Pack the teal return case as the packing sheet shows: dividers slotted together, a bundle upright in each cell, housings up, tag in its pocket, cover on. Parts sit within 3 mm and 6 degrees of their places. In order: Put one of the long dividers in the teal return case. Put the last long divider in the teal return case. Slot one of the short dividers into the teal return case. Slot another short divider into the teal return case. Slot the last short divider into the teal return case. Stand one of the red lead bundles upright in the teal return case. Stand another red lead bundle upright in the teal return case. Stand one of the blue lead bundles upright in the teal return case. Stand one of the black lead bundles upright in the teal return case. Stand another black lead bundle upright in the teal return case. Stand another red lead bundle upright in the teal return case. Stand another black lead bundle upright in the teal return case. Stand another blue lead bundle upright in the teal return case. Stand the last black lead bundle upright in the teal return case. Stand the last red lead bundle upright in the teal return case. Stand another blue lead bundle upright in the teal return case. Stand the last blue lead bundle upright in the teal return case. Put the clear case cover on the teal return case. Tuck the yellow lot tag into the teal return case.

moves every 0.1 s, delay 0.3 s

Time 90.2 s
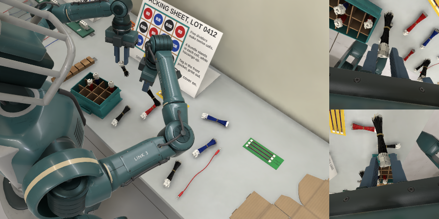C552 R481732451475597509468501405023e506700374 L459732483491597475595500468024e392698506

R500500500499500500500 B474537475
B474536476
B475535477
B476533478
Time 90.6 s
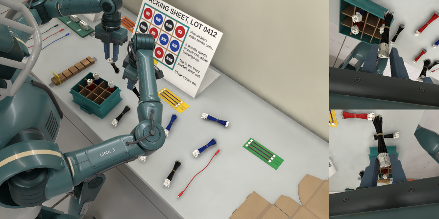C552 R468732454476597511460501408023e487700376 L449732487489597476592500460024e384698516

B478531479
B479529480
B481527481
B482525483
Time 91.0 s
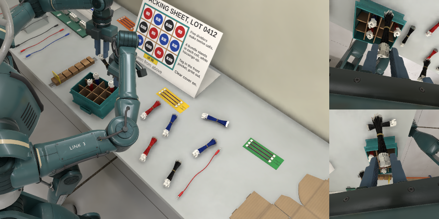C552 R457732458477597512454500411023e469700378 L440732492488597477589500454024e377698525

B484523485
B486520487
B488517488
B489514490
